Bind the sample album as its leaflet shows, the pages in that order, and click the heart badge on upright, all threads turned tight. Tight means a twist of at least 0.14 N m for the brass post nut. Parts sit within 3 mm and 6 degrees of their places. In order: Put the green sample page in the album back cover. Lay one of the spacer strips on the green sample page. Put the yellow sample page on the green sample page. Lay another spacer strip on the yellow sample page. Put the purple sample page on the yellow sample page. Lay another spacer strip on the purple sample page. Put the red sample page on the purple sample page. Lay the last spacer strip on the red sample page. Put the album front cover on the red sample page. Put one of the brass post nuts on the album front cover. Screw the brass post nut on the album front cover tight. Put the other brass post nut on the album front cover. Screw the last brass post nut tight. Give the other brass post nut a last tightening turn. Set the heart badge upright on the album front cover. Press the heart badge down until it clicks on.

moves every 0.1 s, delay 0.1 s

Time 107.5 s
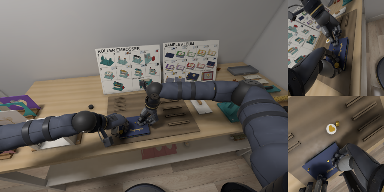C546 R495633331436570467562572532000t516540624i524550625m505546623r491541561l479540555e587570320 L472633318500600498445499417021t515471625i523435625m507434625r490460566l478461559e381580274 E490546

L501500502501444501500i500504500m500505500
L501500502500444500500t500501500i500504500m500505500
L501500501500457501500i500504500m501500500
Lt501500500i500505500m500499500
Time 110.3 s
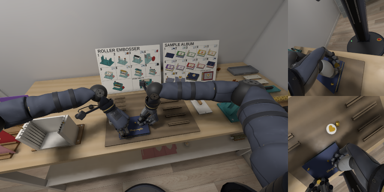C546 R495633331436570467562572532000t516541624i524550625m505546623r491541561l479540555e587570320 L471633318500600501435499576012t515467624i523442625m506439625r490457556l478458551e397567293 E490546

L501499501499561501500
L501499501500561501500e546492524
L502499501500556501500t498495499i500501500m500504499
L502499500499538501500t499499500m500501500
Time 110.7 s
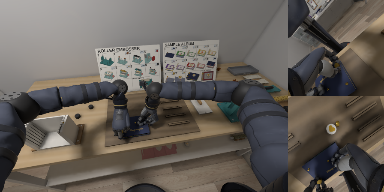C546 R495633330436570467562572532000t516541624i524550625m505546623r491541561l479540555e587570320 L471633318501600501516499599012t515468624i523442625m506439625r490457556l478458551e415565303 E490546

L501499500499520501500t500501500i500499500m500499500
L500499500500510501500t500502500i500498500m500497500
L500500500500500501500t500503500i500497500m500496500
L500500499500477501500e487501495
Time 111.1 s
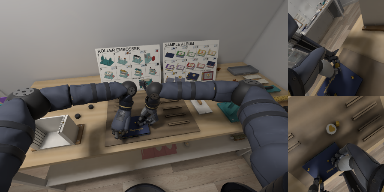C546 R495633331436570467561572532000t516541624i524550625m505546623r491541561l479540555e587570320 L471633318500600500533500595018t515471624i524439625m506436626r490457556l478458551e418565304 E490546

L500501499500456500500i500497500m500498500
L499500500500446500500i500497500r500502503l500500503e464506484
L498500500500443500500i500497500r500502506l501502505
L499500499500443500500t500501500r500501505l500501503e456502475
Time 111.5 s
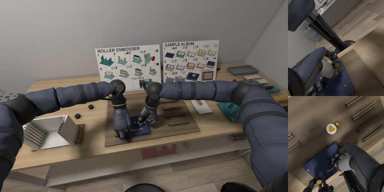C546 R495633330436569467562572532000t516541624i524550625m505546623r491541561l479540555e587570320 L471633318499600500462499593022t515472624i524436625m506434626r490459559l478459554e405567298 E490546

L500500499500443499500r500500503l501502505
L500500499501443499500i500499500r500500502e457494469
L500500499500445499500r500500502
L500499499500451499500r500500502l500500502
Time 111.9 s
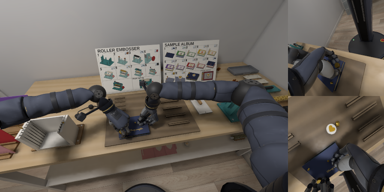C546 R495633331436569467561572532000t516541624i524550625m505546623r491541561l479540555e587570320 L471633318499600500406499535023t515472624i524434625m506434626r490459563l479461558e388565286 E490546

L500500499500456499500r500500502e479483481
L501500500501460499500r500500502
L501499500501464499500r500500502
L501500498500467499500e492501490
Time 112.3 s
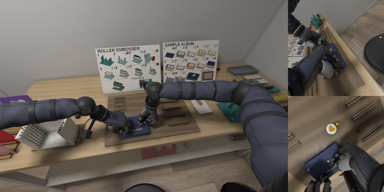C546 R495633331436569467561572532000t516541624i524550625m505546623r491541561l479540555e587570320 L471633318499600501403499476023t515472624i524434625m506434626r490459565l478461560e381558280 E490546

L501500498500468499500e492522487
L501500500500464500500e493543484
L501500501500458500500e500555485
L500500502500453500500t500495500i500505500m501506500e510552493
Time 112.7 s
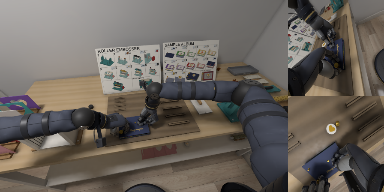C546 R495633331436570467562572532000t516541624i524550625m505546623r491541561l479540555e587570320 L472633317499600500428499431023t515472624i524434625m506434626r490459566l478461560e379573274 E490546

L500500502501448500500
L501500502501445500500t500495500i500505500m500501499
L501500502501443500500t500496500i500506500e543533525
L500500501500452501500t500501500
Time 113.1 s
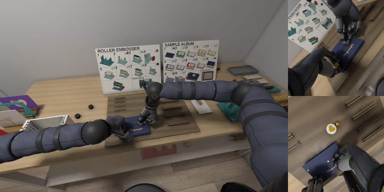C546 R495633331436570467562572532000t516541624i524550625m505546623r491541561l479540555e587570320 L472633318501600500499500400015t515468625i524440626m506436625r490459566l478461560e391590279 E490546

Lt500499500i500501500m500502500
L500501500500496502500t501494498i499502499m500504499r500500499l501500499
L499501500500503501500t501492498i499503498m500505499r500500497l501500497
L499500500499513501500t501494498m500503499
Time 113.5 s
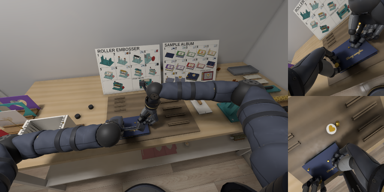C546 R495633331436569467561572532000t516541624i524550625m505546623r491541561l479540555e587570320 L472633318500600501518501402013t515467624i524441626m506437625r490459565l479461559e397593282 E490546

L499500500499535501500r500500497l500500497
L499500499500551500500t500494498r500500497l500500498e459468478
L499500498500556499500t499493498m500503499l500500498
L499500499500554499500t499492498r500500497l501499498
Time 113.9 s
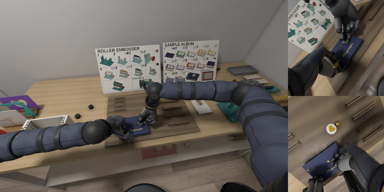C546 R495633331436570467562572532000t516541624i524550625m505546623r491541561l479540555e587570320 L472633318499600500456499410012t516466624i524441625m506437625r490460561l479461555e383582275 E490546

L499500500500547499500t498493498i499504499l501499498e484464495
L500500500499541499500m500504498r500499497l500499498e493458507
L500499500499539499500l500500498e501452515
L499499501500536499500e506458516
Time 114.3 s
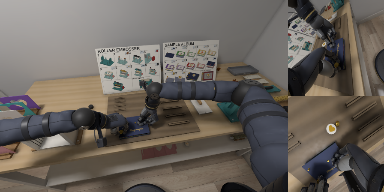C546 R495633331436570467562572532000t516541624i524550625m505546623r491541561l479540555e587570320 L472633317499600500411499455012t514466624i524442625m506437625r491459558l479460553e379565277 E490546

L499499501500533500500t500493498r499499498l500499498
L499499501500532500500
L500499501500535500500
L500500501500541500500
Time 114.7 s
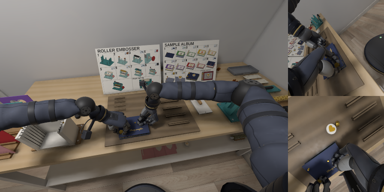C546 R495633331436570467562572532000t516541624i524550625m505546623r491541561l479540555e587570320 L471633317499600501400499502012t515467624i524441625m506437625r490458556l478459551e383561282 E490546

L500500501499547500500t499494498i500502499m500504499r500499500
L500499501499553500500t499493498i499503499e533510528
L501499501499558500500e541504532
L501500501500560500500
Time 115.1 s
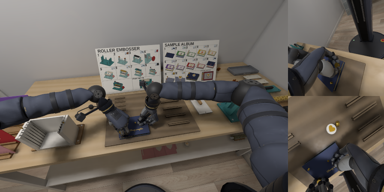C546 R495633330436570467562572532000t516541624i524550625m505546623r491541561l479540555e587570320 L471633318500600500429500570012t515467624i524441625m506438625r490457556l478459551e396566292 E490546

L501500500500561501500i500503499e547497529
L501499500500561501500
L501499501500560501500t499493498i500502499e544491521
L501500501500546502500t500497499i499501499m500501499
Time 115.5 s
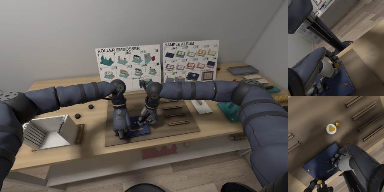C546 R495633330436570467562572532000t516541624i524550625m505546623r491541561l479540555e587570320 L471633318501600500509500600012t515467624i524442625m506438625r490457556l478459551e414564302 E490546

L500499500500526502500t500501500i499500500m500499500
L500499500500512501500t500502500i499499500m500498500
L499500500501507501500t499503500i500498500m500497500
L500500500501504501500t499503500i500497500m500496500
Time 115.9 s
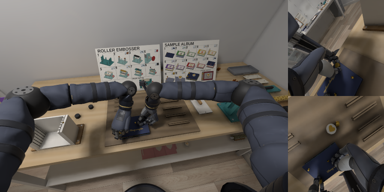C546 R495633330436570467562572532000t516541624i524550625m505546623r491541561l479540555e587570320 L472633318500600500535500594017t516470624i523439625m506436625r490457556l478459551e419563304 E490546

L500500500m500499500
Li500496500r500501502l500501501
Lm500500501r500503503l500501503
Lm500499500r500502506l500502506
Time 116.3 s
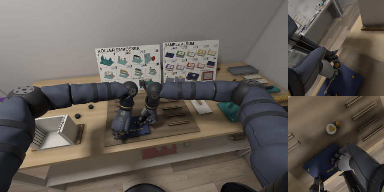C546 R495633330436569467561572532000t516541624i524550625m505546623r491541561l479540555e587570320 L472633318500600501536500593022t515472624i523435625m506435625r490459558l478460552e419563305 E490546

Lr500501504l501501505
L500501500500493500500r500500503
L500501500499472499500r500500502l501500502
L500500500499453499500r500500502l500500502e471508488
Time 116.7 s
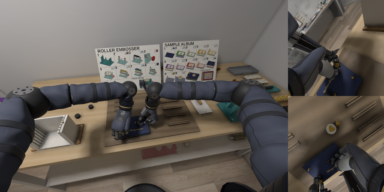C546 R494633330436569467561572532000t516541624i524550625m505546623r491541561l479540555e587570320 L472633318500600500519500598023t515472624i523434625m506434625r490460563l479461557e416565303 E490546

L499500500500445499500r500500502
L499500499500444500500r500500502l500500502e458502479
L499500499500444500500r500500502
L500499500500443499500t500501500e457499472
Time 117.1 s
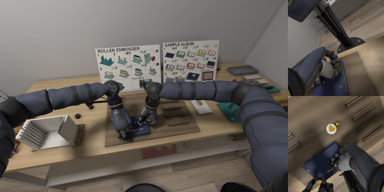C546 R495633331436569467561572532000t516541624i524550625m505546623r491541561l479540555e587570320 L471633318499600500442499581023t515472624i523434625m506434625r490460565l479461560e400566295 E490546

L500500500500443499500
L500500499500446499500e463491470
L501499499500452499500
L501499500501457500500e480478483
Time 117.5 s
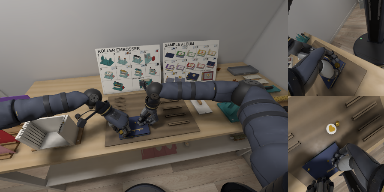C546 R495633331436570467561572532000t516541624i524550625m505546623r491541561l479540555e587570320 L472633318499600499401500517024t515473624i523435625m506434625r490460566l479461560e385563284 E490546

L501500500501461500500
L501499499500465499500
Re499501500 L501500498500468499500e491501490
L501500499500469499500e491523487
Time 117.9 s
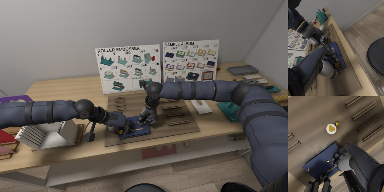C546 R495633330436569467561572532000t516541624i524550625m505546623r491541561l479540555e587570320 L472633317500600500406500465024t515473624i523435625m506434625r490460566l479461560e381557280 E490546

L501500500500464500500e492543484
L500500501500459500500e499555484
L500500502500453500500t500495500i500504500m500504500
L500500502500448500500
